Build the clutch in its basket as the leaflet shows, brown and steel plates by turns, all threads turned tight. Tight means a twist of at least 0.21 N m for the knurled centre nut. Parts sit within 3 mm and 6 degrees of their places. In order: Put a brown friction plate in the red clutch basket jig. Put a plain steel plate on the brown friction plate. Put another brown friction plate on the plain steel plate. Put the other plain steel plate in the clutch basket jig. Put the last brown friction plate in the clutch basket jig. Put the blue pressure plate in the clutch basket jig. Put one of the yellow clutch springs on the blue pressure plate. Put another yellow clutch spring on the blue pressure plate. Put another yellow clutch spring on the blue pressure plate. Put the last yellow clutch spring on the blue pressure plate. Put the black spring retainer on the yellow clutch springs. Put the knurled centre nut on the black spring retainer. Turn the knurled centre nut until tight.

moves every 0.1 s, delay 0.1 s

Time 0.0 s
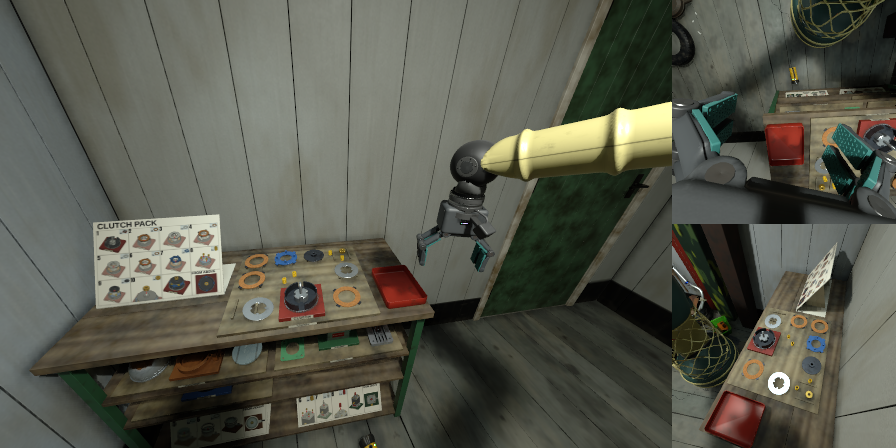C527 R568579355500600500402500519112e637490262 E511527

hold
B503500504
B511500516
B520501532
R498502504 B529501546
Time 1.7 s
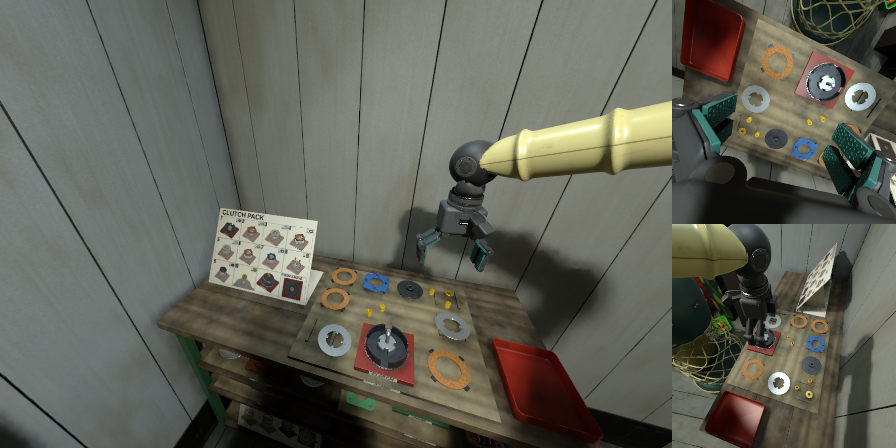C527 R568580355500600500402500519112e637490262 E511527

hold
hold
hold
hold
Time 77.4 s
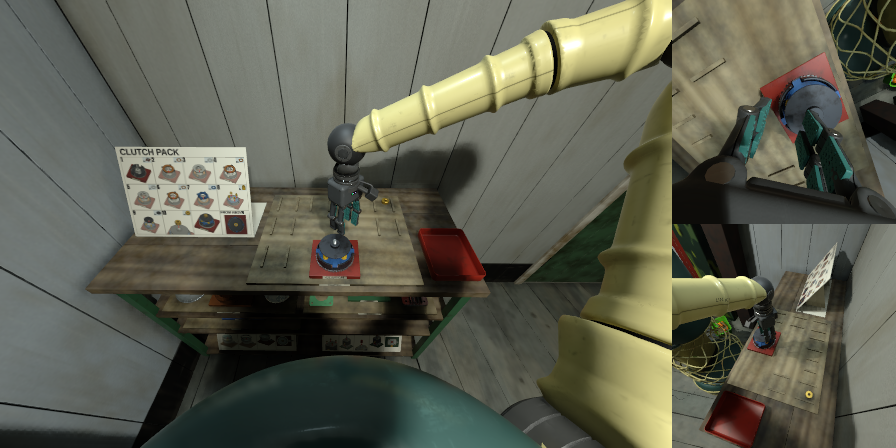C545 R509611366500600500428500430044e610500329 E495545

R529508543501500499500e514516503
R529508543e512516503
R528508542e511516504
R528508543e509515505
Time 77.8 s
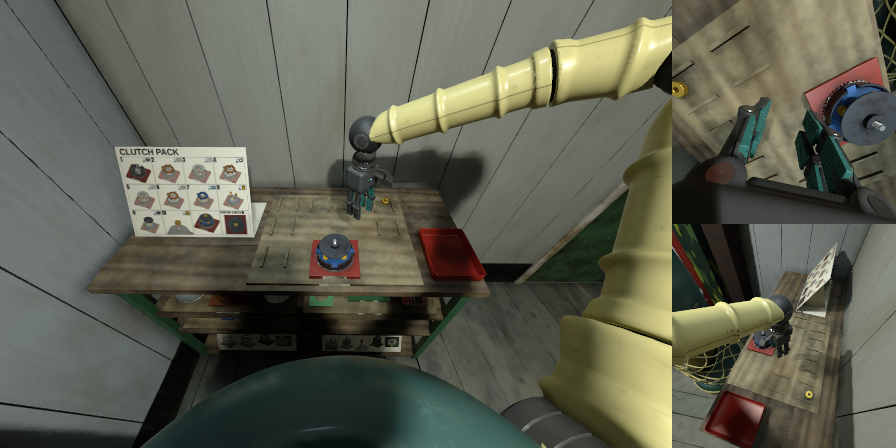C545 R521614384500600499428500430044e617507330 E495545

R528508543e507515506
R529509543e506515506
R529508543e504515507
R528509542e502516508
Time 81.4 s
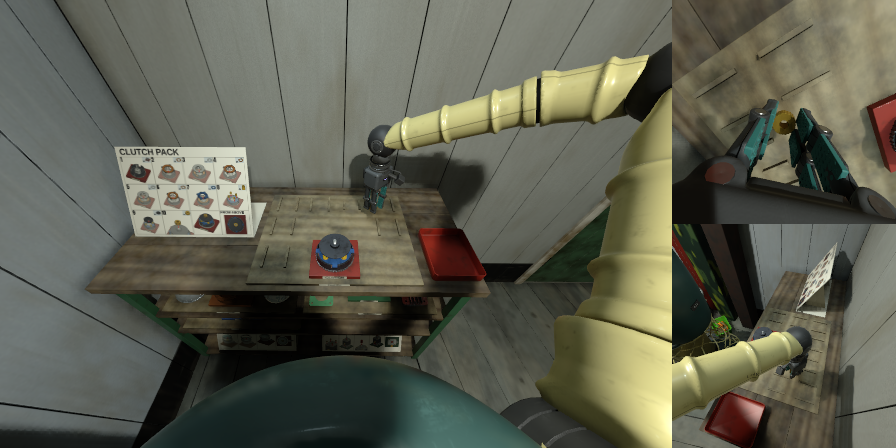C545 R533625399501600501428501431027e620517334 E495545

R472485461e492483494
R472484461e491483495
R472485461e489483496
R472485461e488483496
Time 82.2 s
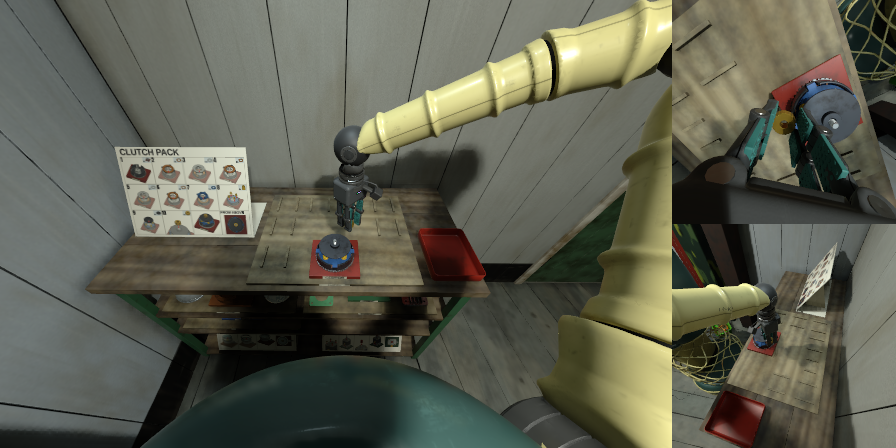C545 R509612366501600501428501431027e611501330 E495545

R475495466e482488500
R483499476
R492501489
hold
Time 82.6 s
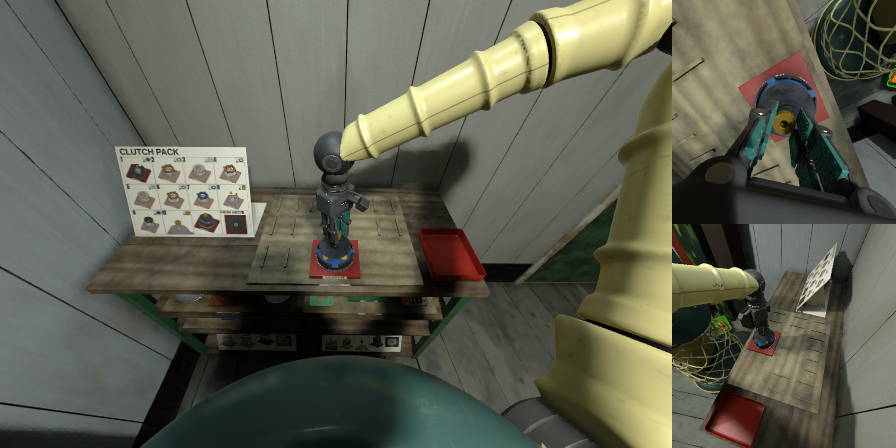C545 R501610353501600501428501431027e603495329 E495545

R500500500
hold
R499500500
R499503500
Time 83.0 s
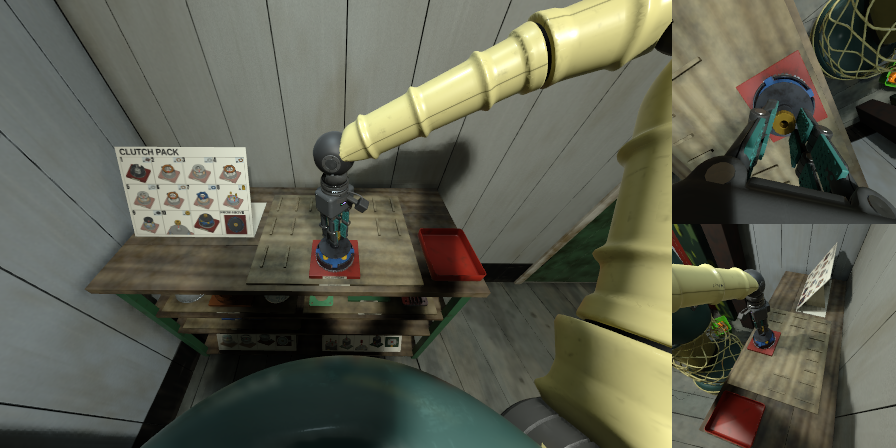C545 R500611353501600500428501431027e603495329 E495545

R500505500
R500506500
R500506500
R500506500
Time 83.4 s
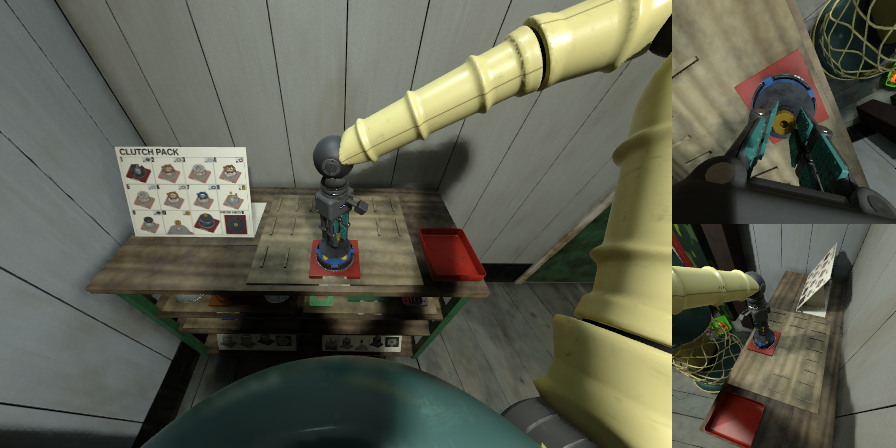C545 R500613353501600500428501431027e602496330 E495545

R500504500
hold
hold
R500500500500521500500e494492496
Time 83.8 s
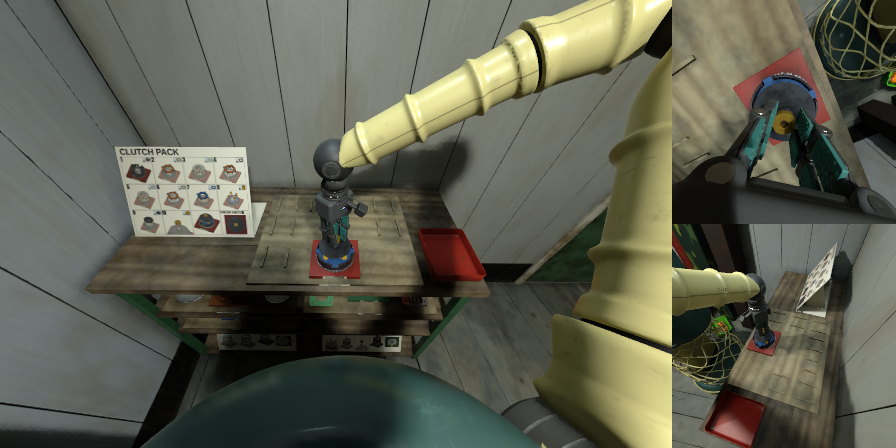C545 R500614354501600500428501431027e601496331 E495545

R500501500500542500500
R500501499500550500500e481477488
R500501499500551500500e479476487
R500501500500551499500e476475486
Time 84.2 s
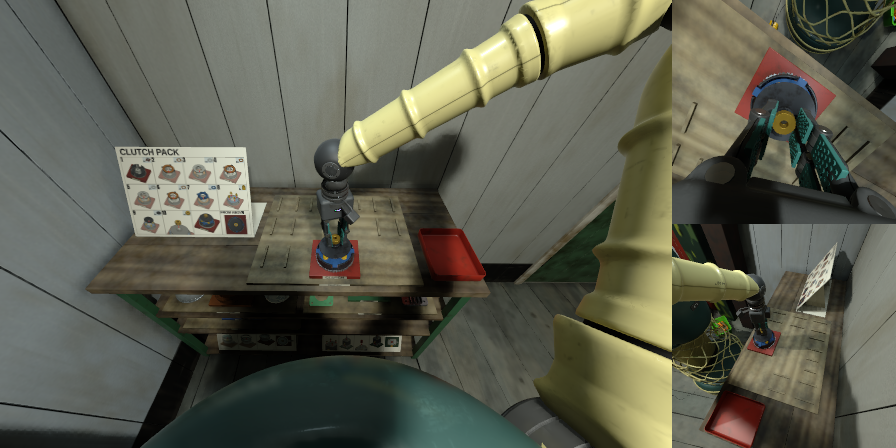C545 R500614354500600500402500482027e597490327 E495545

R500501500500551499500
R500501500500551499500e470474483
R500501499500550499500
R500501499500550499500e466474481
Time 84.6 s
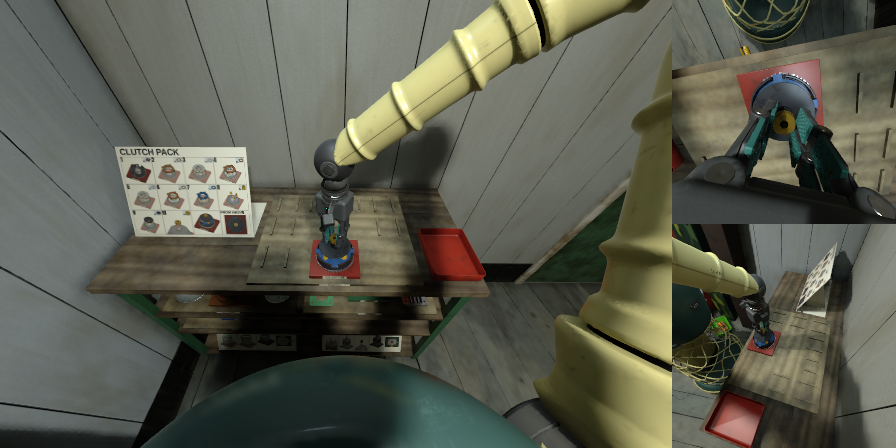C545 R500614354500600500416500555027e586479321 E495545

R500500499501550499500e464476480
R500500500501551499500
R500500500500551499500e458479478
R500500500500550499500
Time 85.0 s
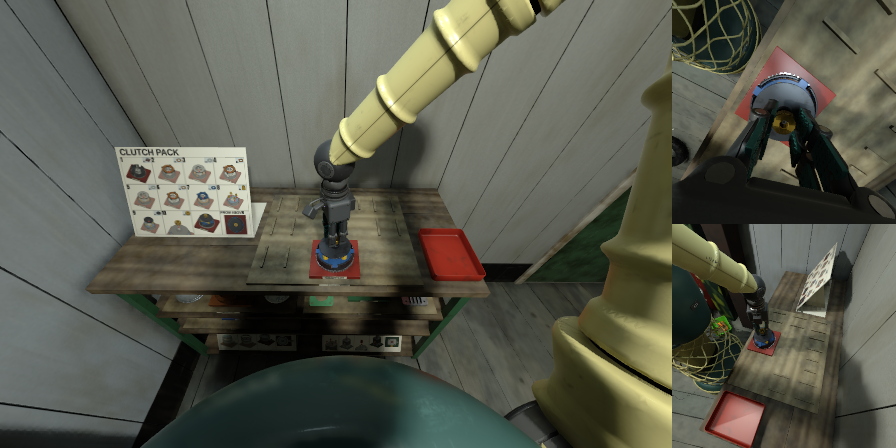C545 R500615354500600500477500597027e571469312 E495545

R501500500500547499500e460484479
R501500500501529499500
R501500500500510499500
hold
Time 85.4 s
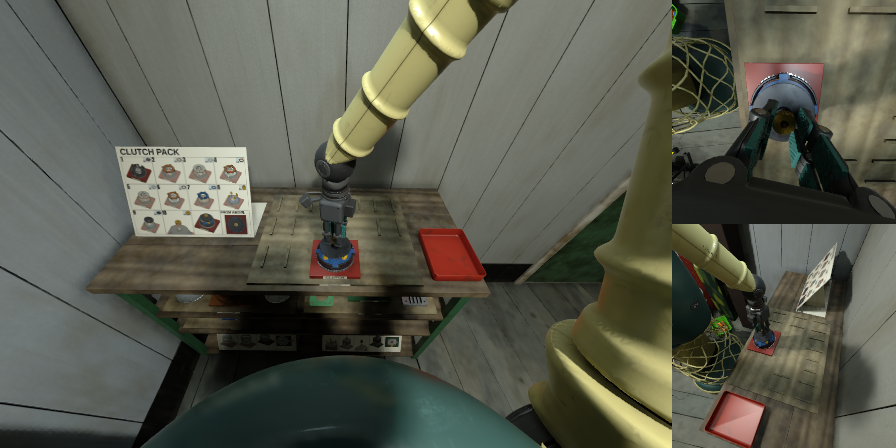C545 R500615354500600500530500595027e557463305 E495545

hold
R500500500500495499512e496499498
R500500500500488499500e495499498
R500500500500471500500
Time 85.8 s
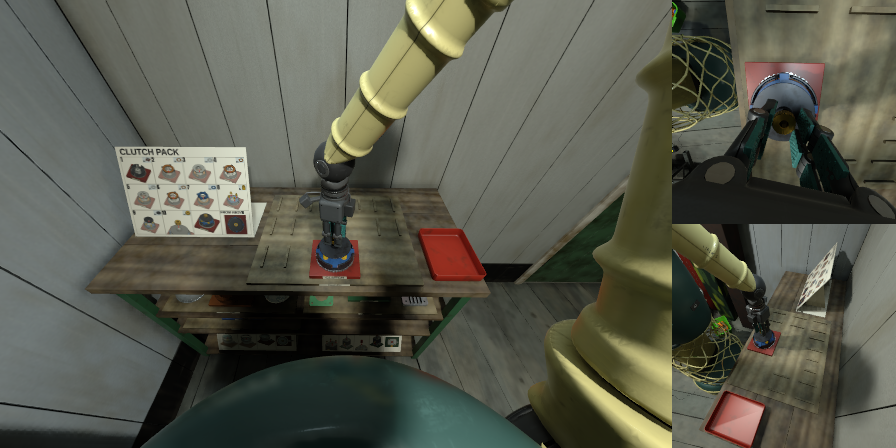C545 R500614353501600500526500597036e556463304 E495545

R499500500500455500500
R500501500500448500500e540517522
R500500500500447500500
R500500500499447500500e543523524
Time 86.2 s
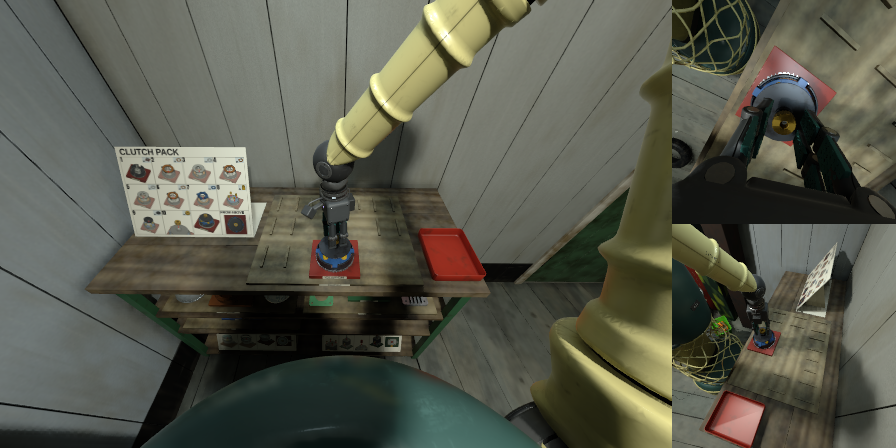C545 R500615353501600500462500592039e566467309 E495545

R500500499499446500500
R500500500500447500500e538527522
R500500500500448500500
R500500500500447500500e532528520
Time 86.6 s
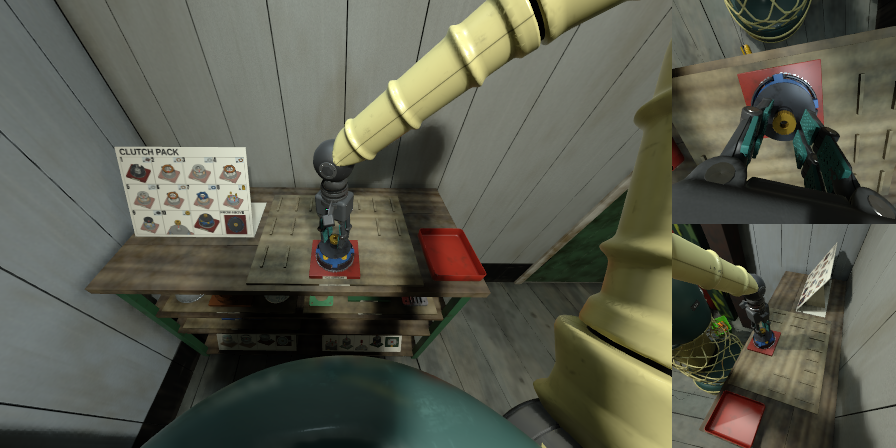C545 R500614353501600501407500537039e583477319 E495545

R499500500499447500500
R499501500499447500500e526528517
R500500500500447500500
R500500499500447500500e522527514
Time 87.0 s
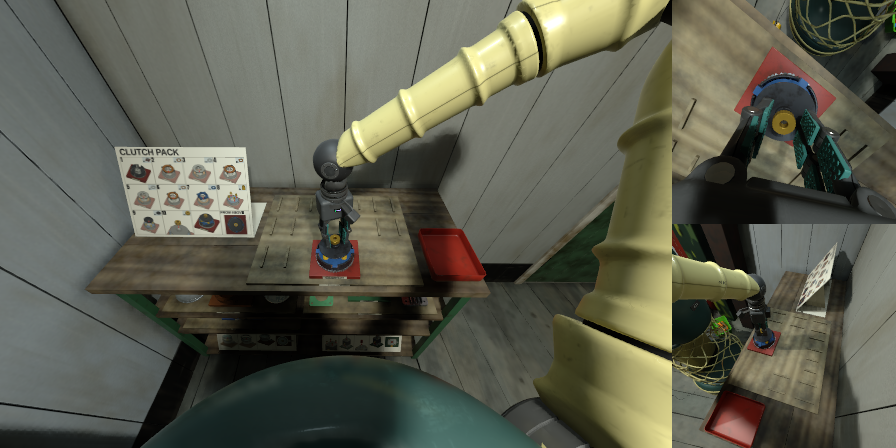C545 R500615353501600500409501459039e595489327 E495545

R500500499500447500500
R500501500500447500500e517525512
R499500500500447500500
R499500500499446500500e514523510
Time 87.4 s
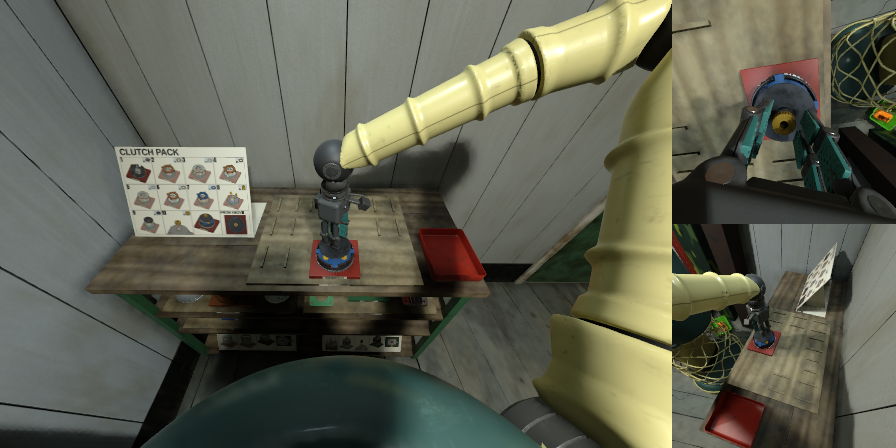C545 R500615353501600501466501406039e604500332 E495545

R500500500499447500500e514524510
R500500500500447500500
R500500500500447500500e510519507
R499500499500446500500
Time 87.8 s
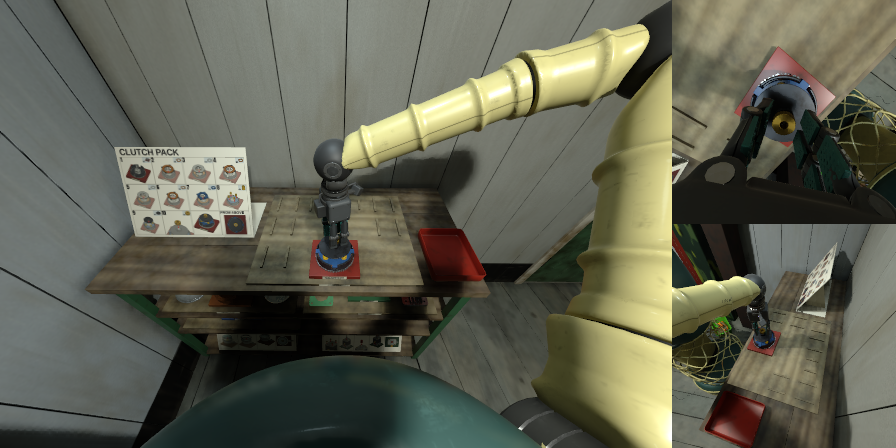C545 R500614353501600500544500410039e609509336 E495545

R499500500500447500500e509520507
R500500500500447500500
R500501500500447500500e508518506
R499500499500446500500
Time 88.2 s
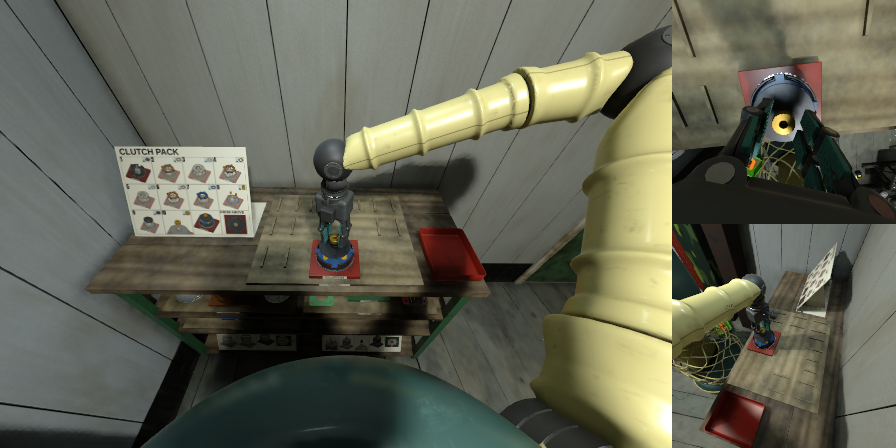C545 R500614354501600501595500469039e612517339 E495545

R499500499499447500500e506517506
R500500500500447500500
R500500500500447500500e506517505
R500500499500447500500
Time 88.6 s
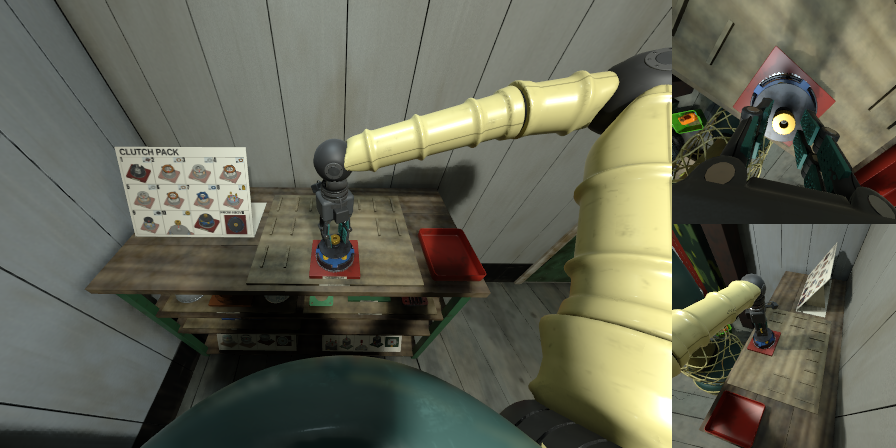C545 R500614354500600501589499546039e615524341 E495545

R500500500500450500500e504512503
R500500500500469500500
R500500500500489500500
hold
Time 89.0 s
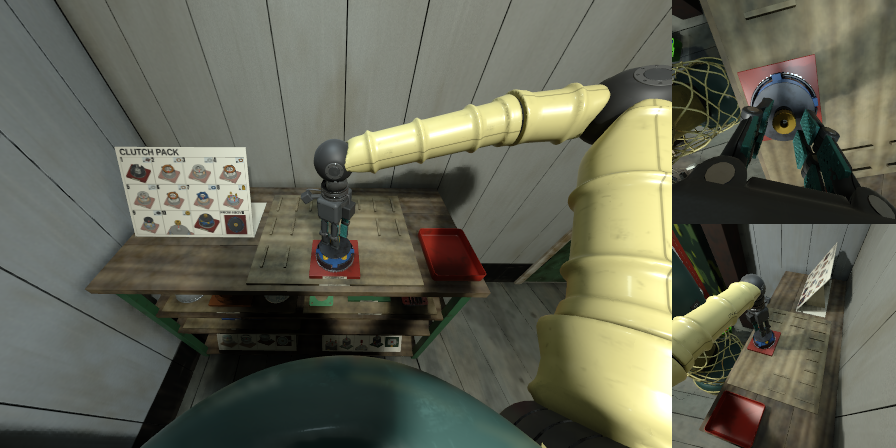C545 R500614353500600500549499587039e617529343 E495545

hold
R499500500500505500480
R499500500500512500500
R500500500500528500500e497496499
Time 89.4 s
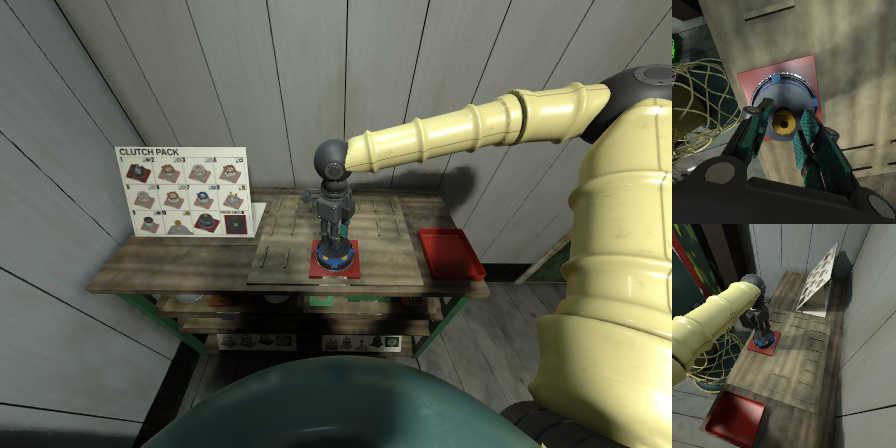C545 R500614353500600500553500585033e617529343 E495545

R500500499500544500500
R500500499500552500500e496487496
R500500499500554500492
R500500499500554500500e494486496
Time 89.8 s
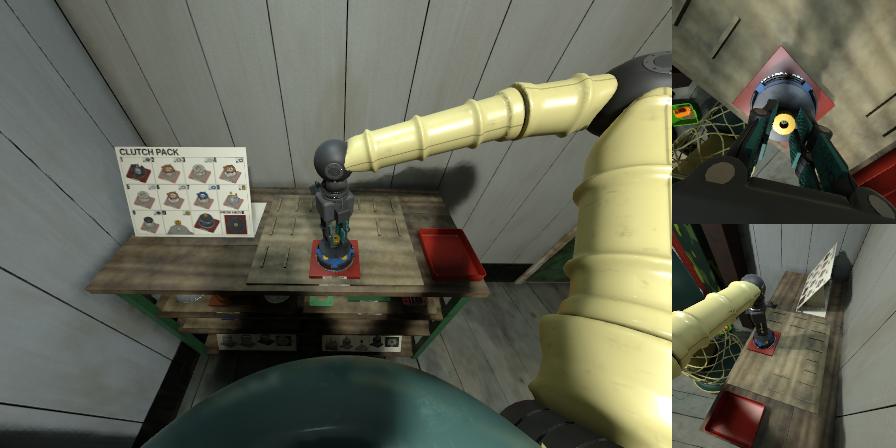C545 R500614354500600500593500536027e616525341 E495545

R500500499500553500500
R500500500500553500500e494485495
R500500500500553500500
R500500500500554500500e493483494
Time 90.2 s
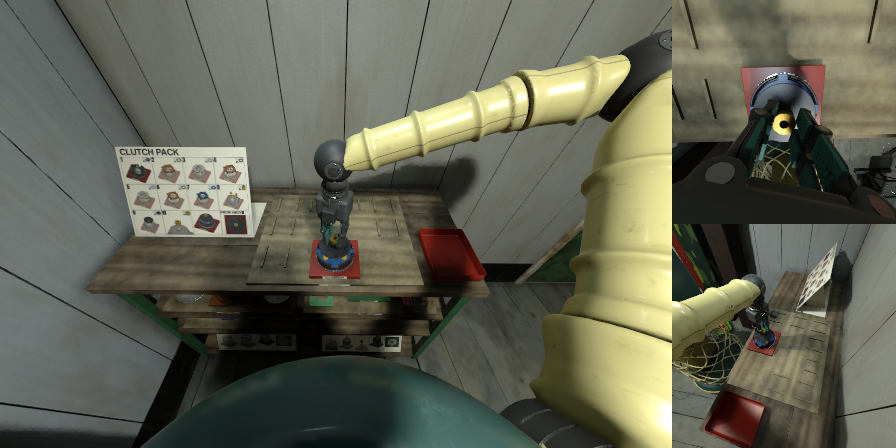C545 R500614354500600500591500458027e613518339 E495545

R500500499500554499500
R500500499500553499500e491482494
R500500499500553500500
R500500499500553500500e489480493
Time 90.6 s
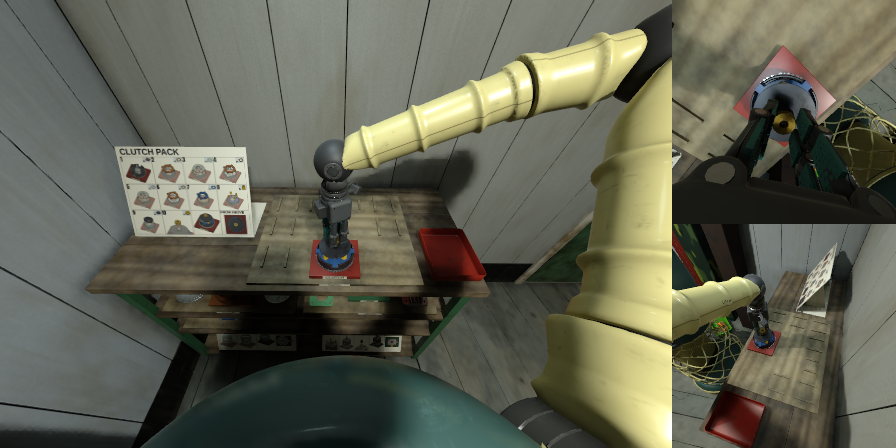C545 R500614354500600500532500405027e610510337 E495545

R500500499500553499500
R500500500500554499500e486478491
R500500500500554500500
R500500500500553500500e484477489
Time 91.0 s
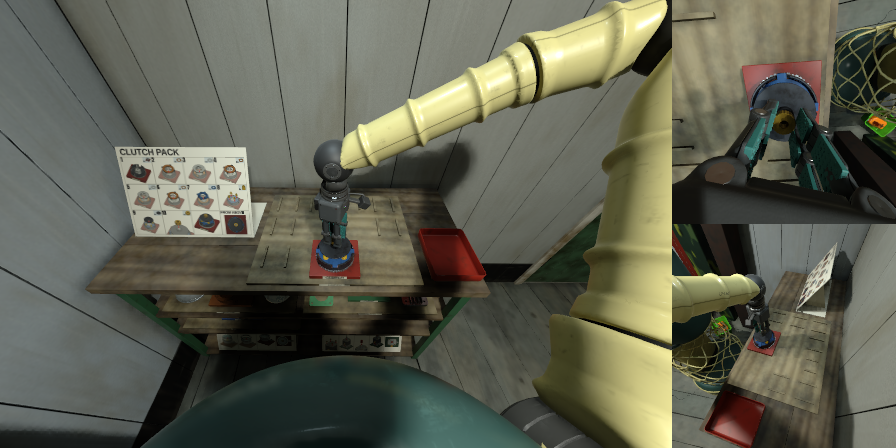C545 R500615354500600500454500411027e605501333 E495545

R500500499500553499500e482476489
R500500499500553499500
R500500499500553500500e477473486
R500500499500553500500e476474486
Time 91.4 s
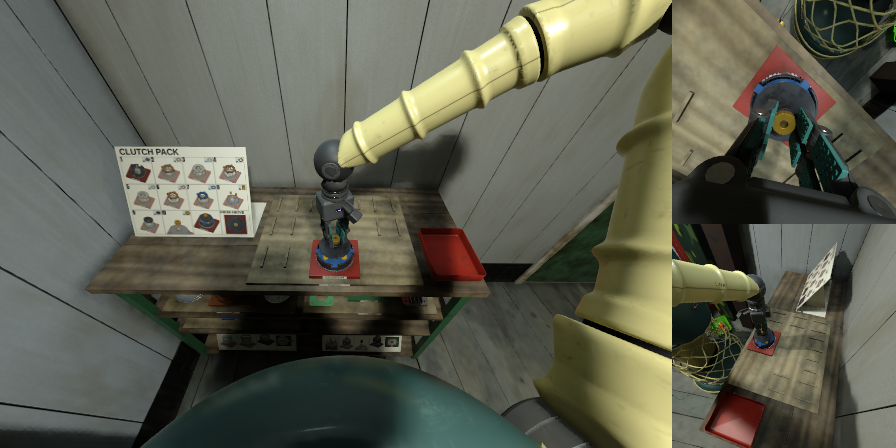C545 R500615353500600500404500470027e597491328 E495545

R500500500500553499500
R500500500500554499500e469473482
R500500500500554499500
R500500500500553499500e464474480
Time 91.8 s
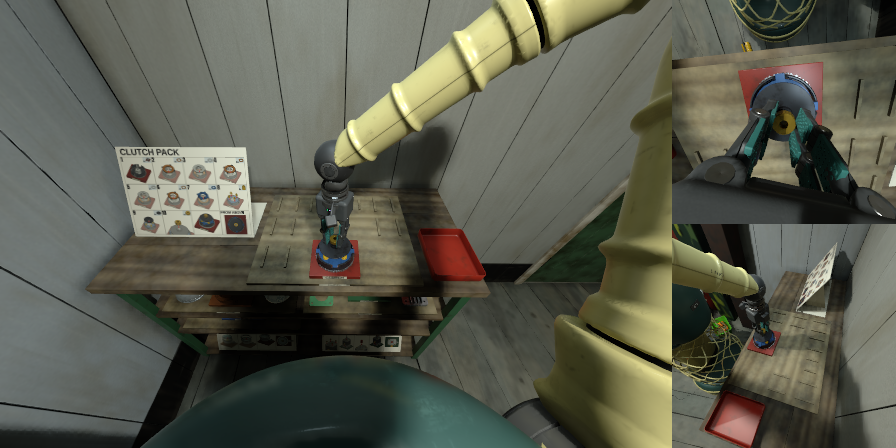C545 R500615354500600500412500548027e586480321 E495545

R500500500500553499500
R500500500500553499500e459476477
R500500500501553499500e457478477
R500500500501553499500
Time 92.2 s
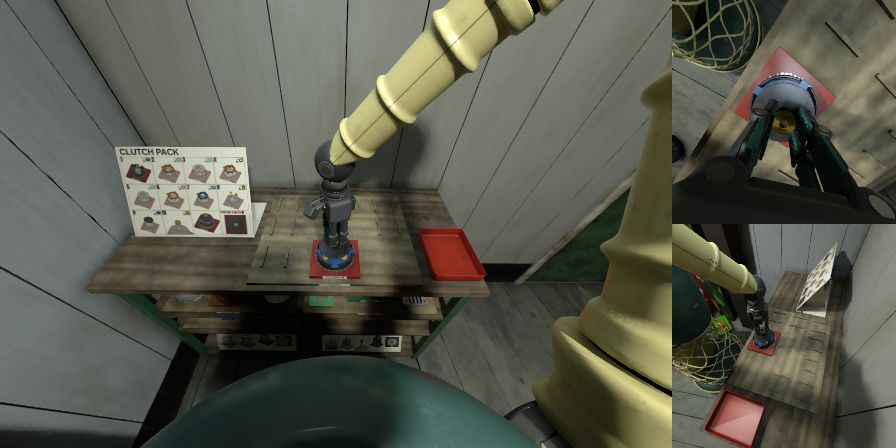C545 R500615354500600500474500597027e571469312 E495545

R500500500500550499500e457484478
R500500500500531499500
R500500500500511499500
hold
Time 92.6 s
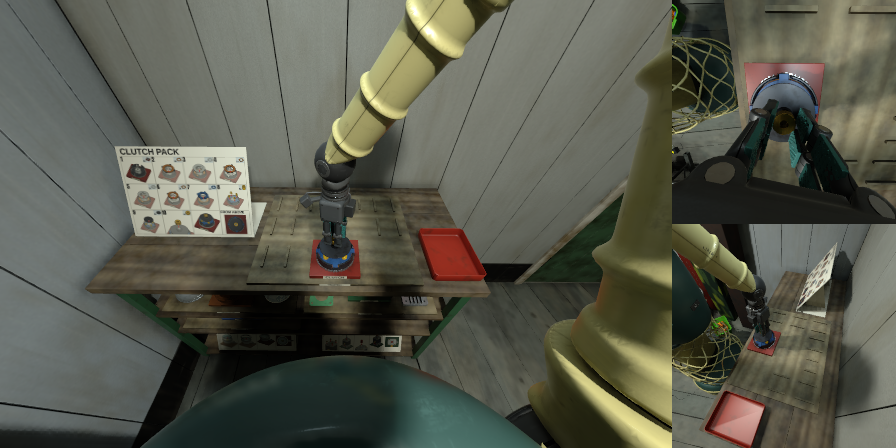C545 R500615354500600500531500595027e556463304 E495545

hold
R500500500500495499512e495498498
R500500500500488499500e495498498
R500500500500471500500
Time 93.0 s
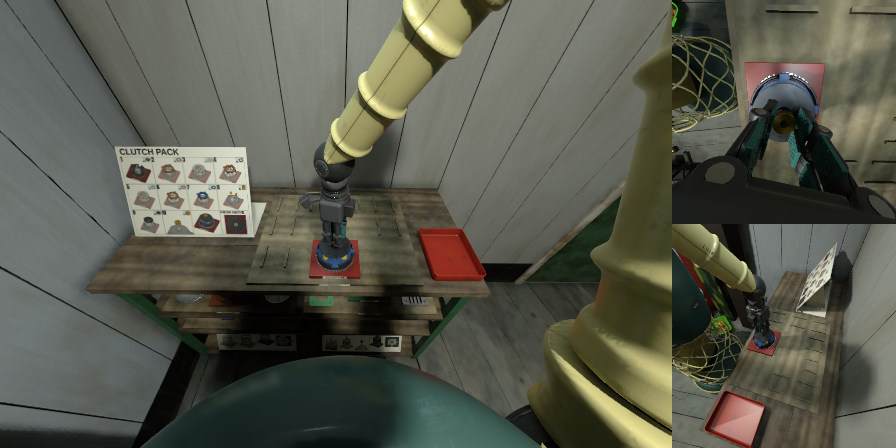C545 R500615354500600500526500596031e554462304 E495545

R499500499500455500500
R501500500500448500500e540515521
R500500500500447500500
R499500500500447500500e543522524
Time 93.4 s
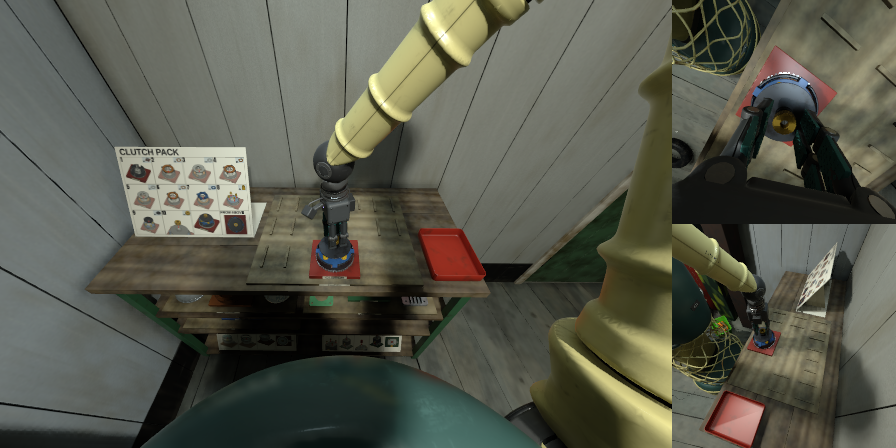C545 R500615353501600500462500592039e564466309 E495545

R499500500500447500500
R500500500499447500500e539526522
R500500500499447500500
R500500500500447500500e533528520
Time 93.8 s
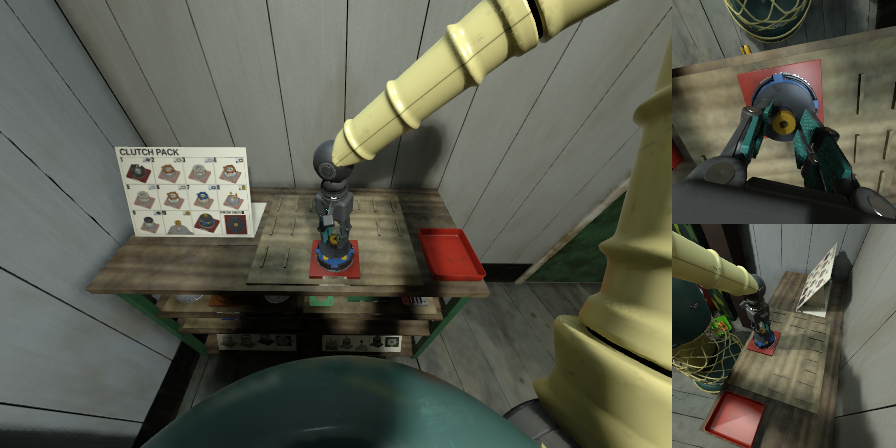C545 R500615353501600500407501537039e581476319 E495545

R500500500500447500500
R500500499500447500500e527528517
R499500499500447500500
R499500500499447500500e522527514
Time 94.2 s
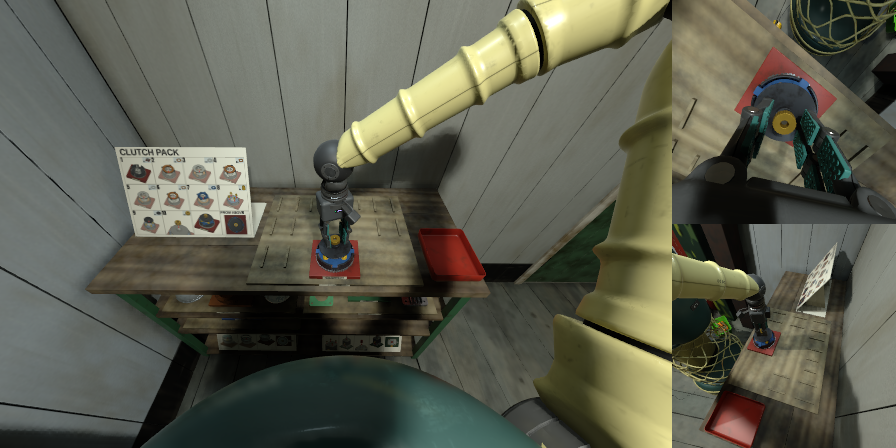C545 R500615353501600501409501459039e595488326 E495545

R499500500499447500500
R500501500500447500500e518526512
R500500500500447500500
R500500499500447500500e515524511
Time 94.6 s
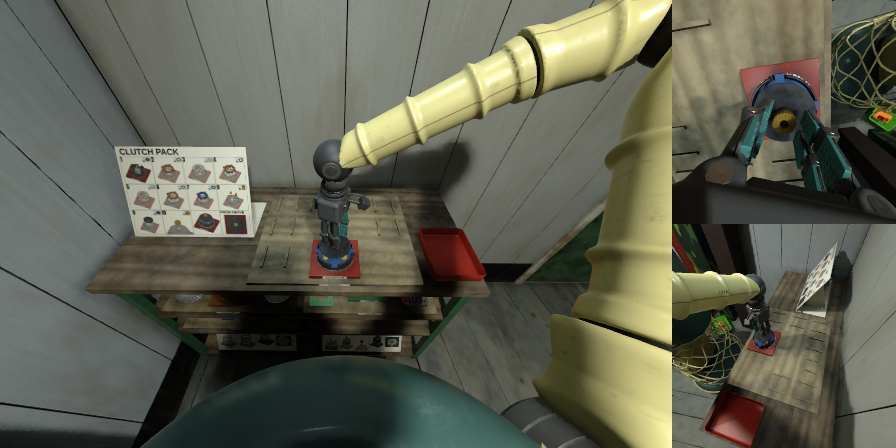C545 R500614353501600500466501406039e603499332 E495545

R499500500500447500500
R500501500500447500500e512521509
R500500500499447500500
R500500499499447500500e510521507
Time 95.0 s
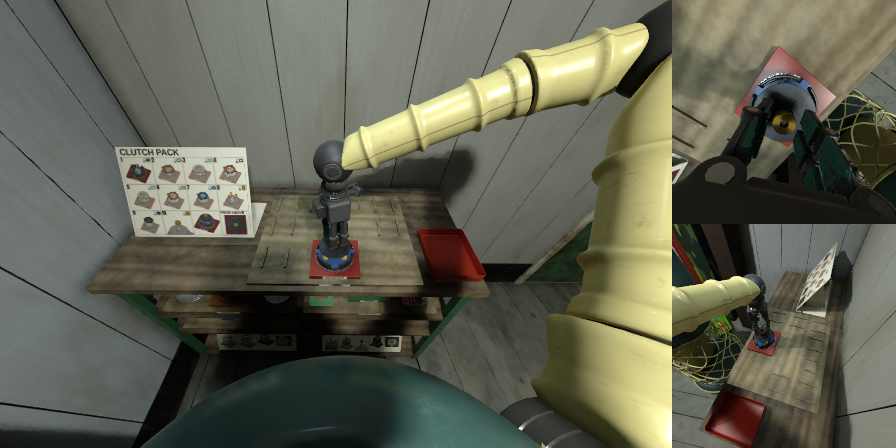C545 R500615353501600500544500410039e609509336 E495545

R499500499500447500500
R500500500500446500500e508519506
R500500500500447500500
R499501500500447500500e507519507
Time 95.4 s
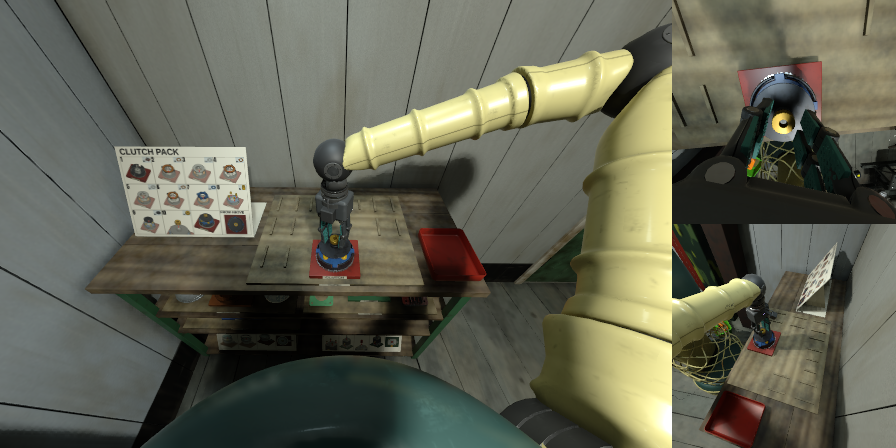C545 R500614354501600500595499469039e612516339 E495545

R499500499500447500500
R500500500500447500500e506514504
R500500500500446500500e506515504
R500500500499446500500
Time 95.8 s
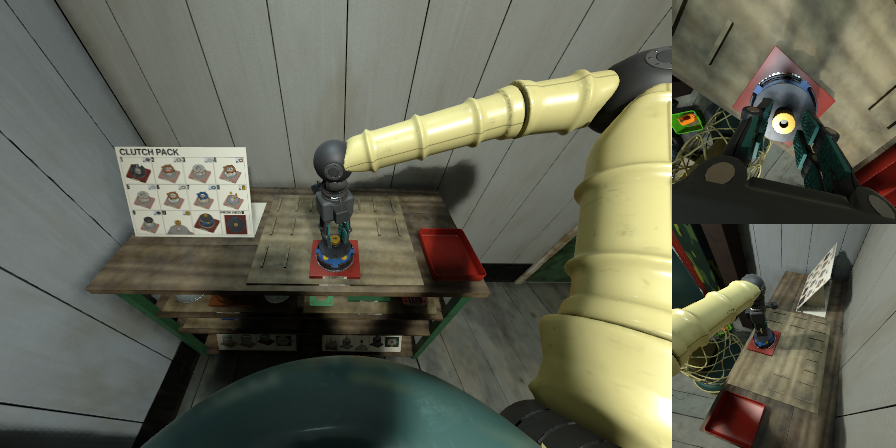C545 R500615354501600501589499546039e615523341 E495545

R500500500499450500500e504514504
R499500500500469500500
hold
hold
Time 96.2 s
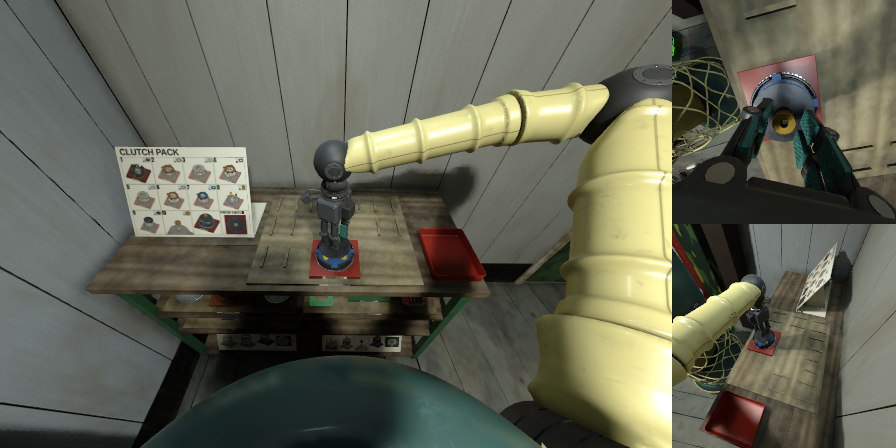C545 R500615354500600500549500587039e616529343 E495545

R500500499500500500500
hold
R500500500500501500480
R499499500500505500500
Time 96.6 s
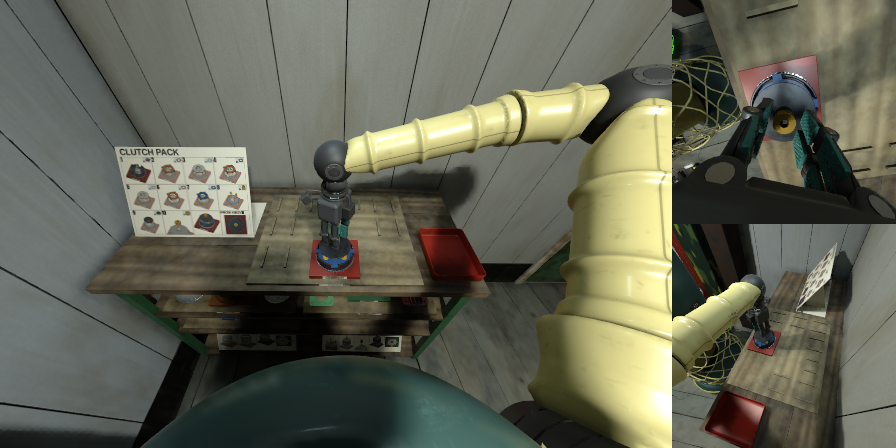C545 R500615353500600500548500587039e616529343 E495545

R499499500500512500500
R500500500500528500500e498494498
R500500500500544500500
R500500500500552500500e496487496
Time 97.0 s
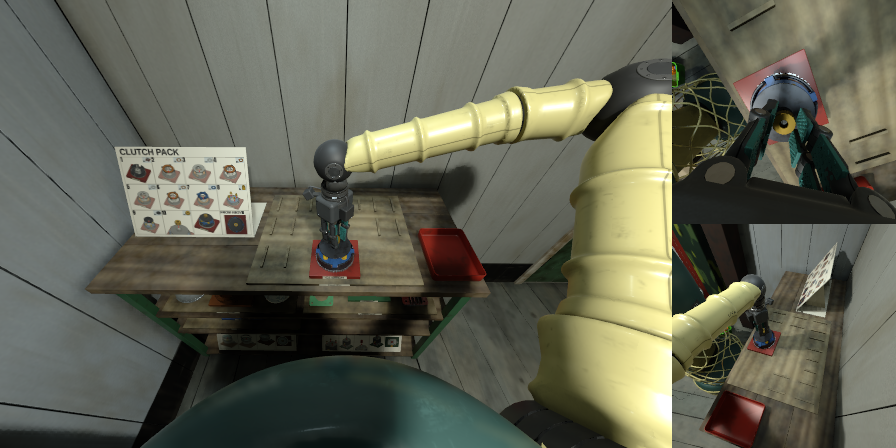C545 R500615354500600500573500569027e616527342 E495545

R500500500500553499500e495487497
R500500500500553500500
R500500500500553500500e494484495
R500500500500554499500e494486496
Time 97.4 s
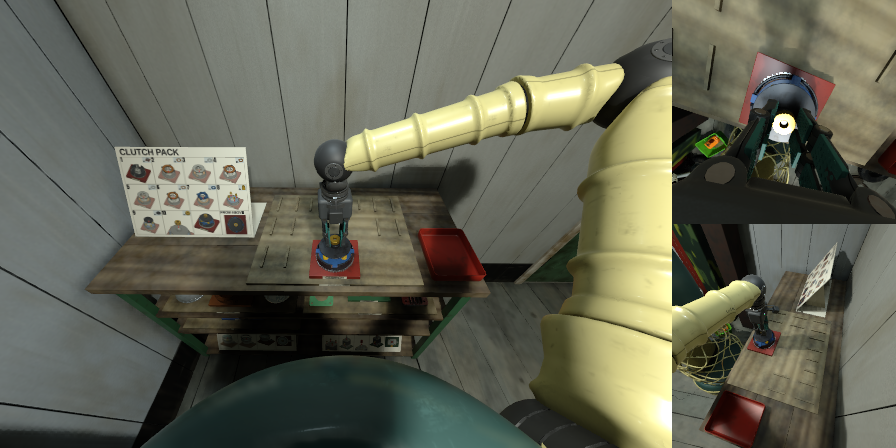C545 R500615354500600500600500496027e614521340 E495545

R500500500500554499500
R500500499500553499500e491481494
R500500499500553499500
R500500500500553499500e490481494
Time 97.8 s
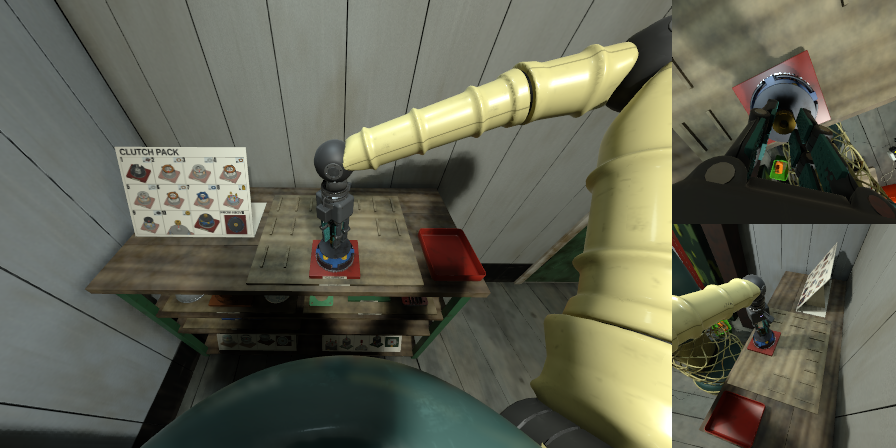C545 R500615354500600500567500426027e611514338 E495545

R500500499500553499500
R500500500500553499500e489479492
R500500500500554499500e488480492
R500500500500554500500
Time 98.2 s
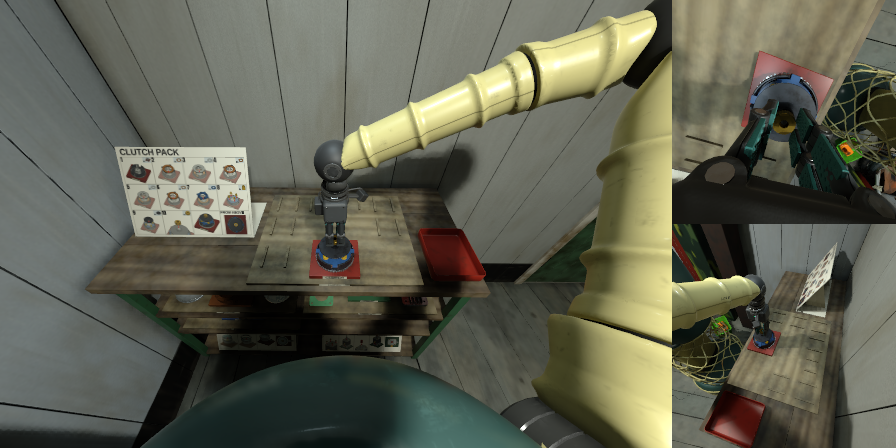C545 R500615354500600500493500400027e607505335 E495545

R500500500500553500500e484477490
R500500500500553499500e483477490
R500500500500553499500
R500500500500553499500e479474487
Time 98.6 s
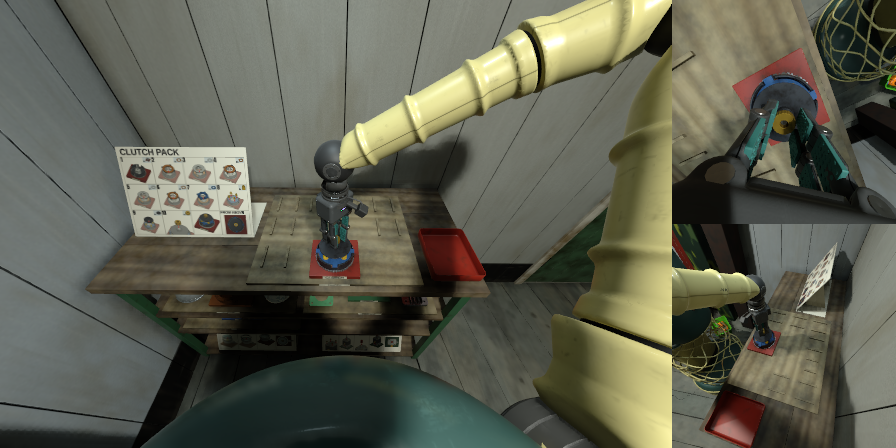C545 R500615354500600500423500436027e601496330 E495545

R500500500500553499500
R500500500500554499500e474474485
R500500500500554499500
R500500500500553499500e469472482
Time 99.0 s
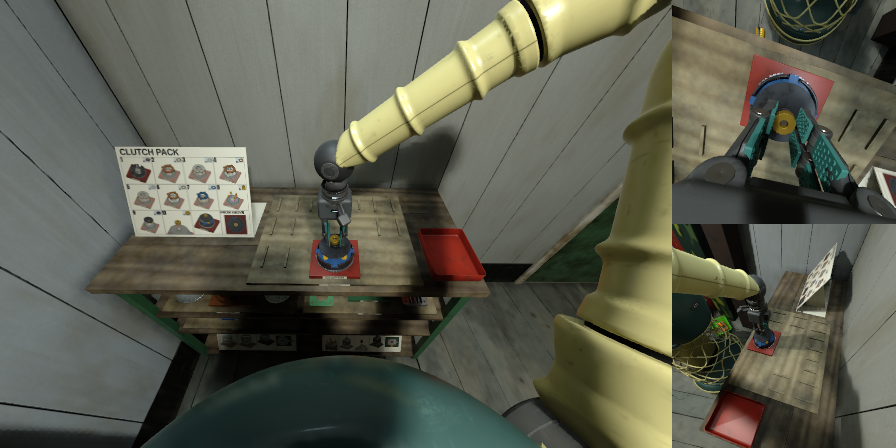C545 R500615354500600500401500511027e591485325 E495545

R500500499501553499500e466473481
R500500499501553499500
R500500500500553499500e459474478
R500500500500553499500e458477478
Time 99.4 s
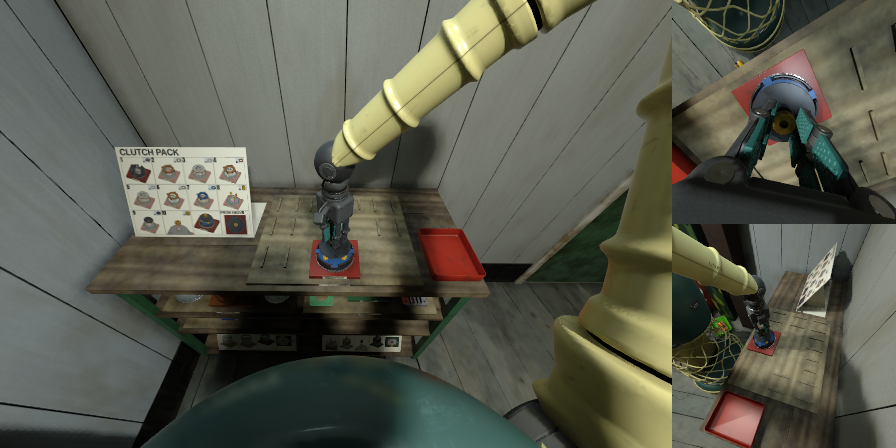C545 R500615354500600500438500578027e577473316 E495545

R500500500500553499500
R500500500500554499500e455482477
R500500500500550499500
R500500500500531499500e472491486
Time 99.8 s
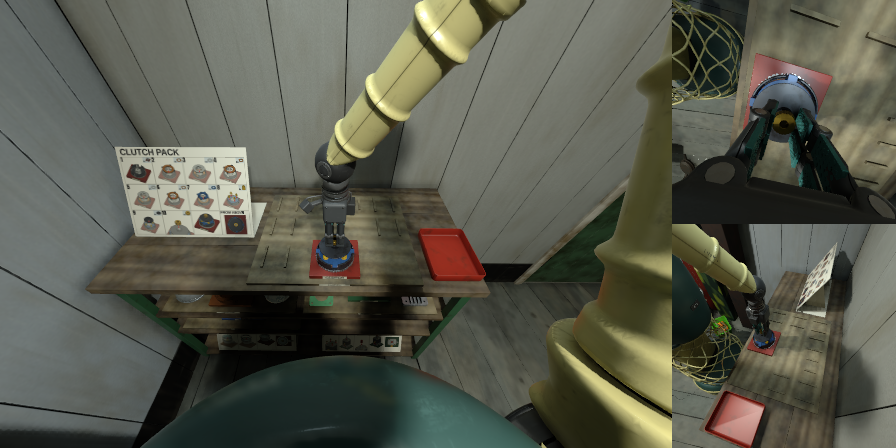C545 R500615354499600500513500599027e560465307 E495545

hold
R500500500500502499500
hold
hold
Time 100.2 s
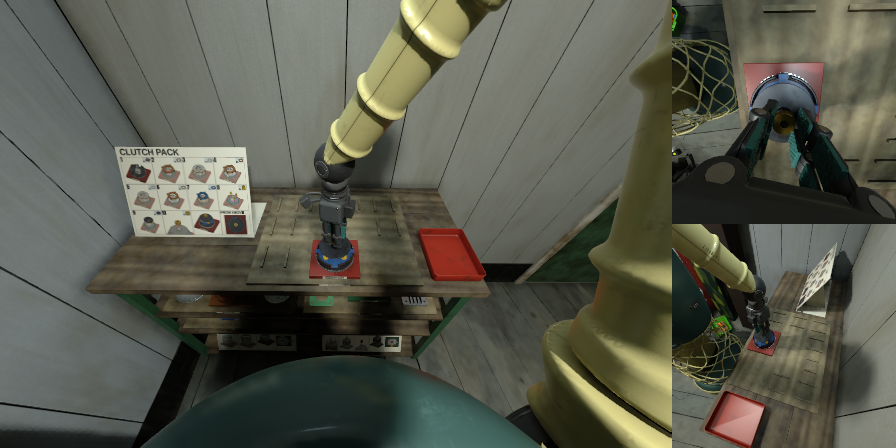C545 R500615353500600500531500595027e553462303 E495545

R500500500500495499512
R500500500500487500500e510503505
R500500500500471500500e525508513
R500500500500455500500
